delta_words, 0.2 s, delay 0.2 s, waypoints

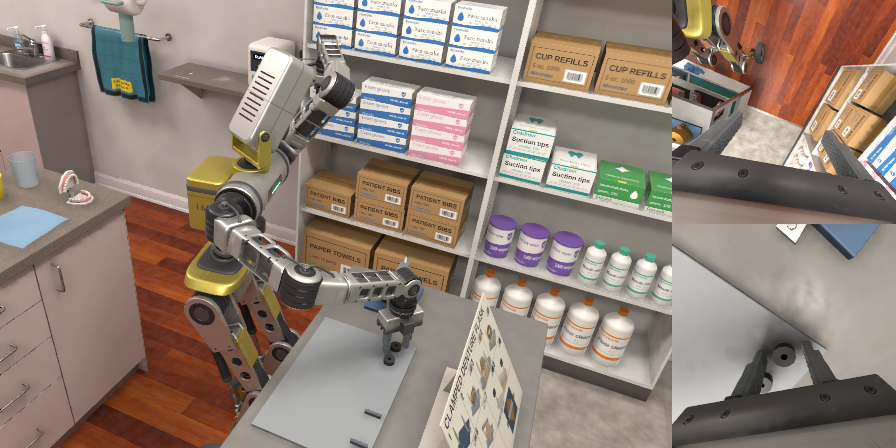R 231 1029 1093, 0 100 0, 91 0 41, 50. L 2 650 1844, 0 100 0, 22 0 97, 110. Base. Camera 1052, 4 52 85, 100 -7 0

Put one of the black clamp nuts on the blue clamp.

R right 0 tipaway 0 close 32 B500500500
